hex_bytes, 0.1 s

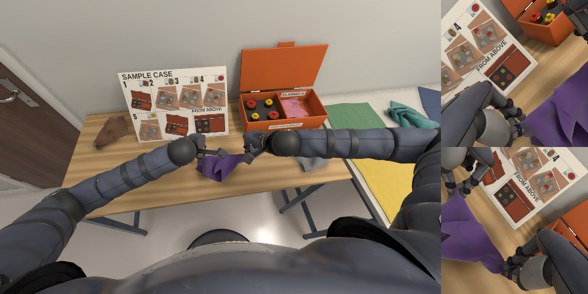R 109 570 331, 0 100 0, -47 0 88, 0, tips 15 39 125, 25 46 124, 6 46 126, -10 43 56, -22 42 50. L -74 574 325, 0 100 0, -9 0 -100, 0, tips 15 -33 124, 25 -48 125, 6 -47 125, -10 -43 56, -22 -42 51. Base. Head -8 58. Camera 1525, 0 85 53, 100 0 0

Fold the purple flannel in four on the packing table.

8347FC7AE7FF801815FFF8008008008008008008008008008008008008008008007C38377A980280081AFFF800800800800800800800800800800800800800800800800800800800800
